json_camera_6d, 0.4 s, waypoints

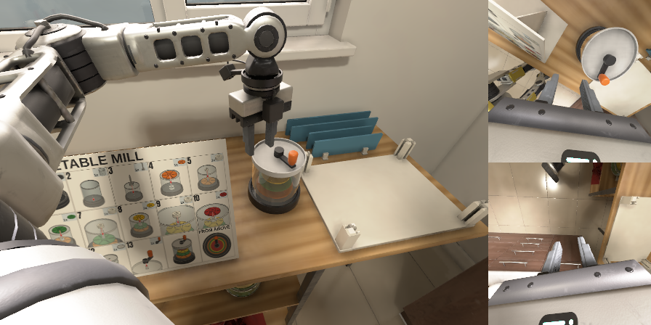R 380 137 175, 0 73 68, -44 -61 66, 32. L 33 -38 478, 2 75 66, 83 -38 41, 42. Base. Head 34 43. Camera 1355, 0 -73 -68
{"right": {"position": [0.380, 0.137, 0.175], "rotation": [-0.898, 0.300, -0.320, -0.439, -0.614, 0.656], "gripper": 0.032}, "left": {"position": [0.033, -0.038, 0.478], "rotation": [-0.555, -0.538, 0.634, 0.831, -0.379, 0.406], "gripper": 0.042}, "base": [0.000, 0.000, 0.000], "head": [0.592, 0.753]}

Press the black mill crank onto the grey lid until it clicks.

{"right": {"position": [0.380, 0.137, 0.176], "rotation": [-0.899, 0.300, -0.320, -0.439, -0.614, 0.656], "gripper": 0.032}, "left": {"position": [0.032, -0.037, 0.476], "rotation": [-0.555, -0.541, 0.632, 0.832, -0.369, 0.414], "gripper": 0.042}, "base": [0.000, 0.000, 0.000], "head": [0.591, 0.753]}
